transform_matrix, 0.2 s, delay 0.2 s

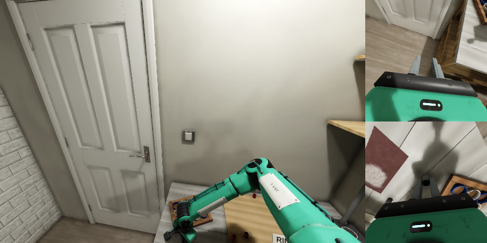R 494 -209 810, 0 -1 -100, 94 34 0, 21. L 435 190 863, 63 -27 -73, -40 -91 -1, 30. Base. Camera 140 -38 1604, 85 -38 -35, -41 -91 0
right matrix: -0.345 0.939 -0.001 0.494 0.939 0.345 -0.007 -0.209 -0.006 -0.003 -1.000 0.810; gripper: 0.021
left matrix: 0.664 -0.404 0.629 0.435 -0.302 -0.915 -0.269 0.190 0.684 -0.012 -0.730 0.863; gripper: 0.030
base: 0.000 0.000 0.000

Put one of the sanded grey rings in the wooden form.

right matrix: -0.202 0.979 0.000 0.545 0.979 0.202 -0.007 -0.240 -0.007 -0.001 -1.000 0.851; gripper: 0.000
left matrix: 0.664 -0.404 0.629 0.434 -0.303 -0.915 -0.268 0.190 0.683 -0.013 -0.730 0.863
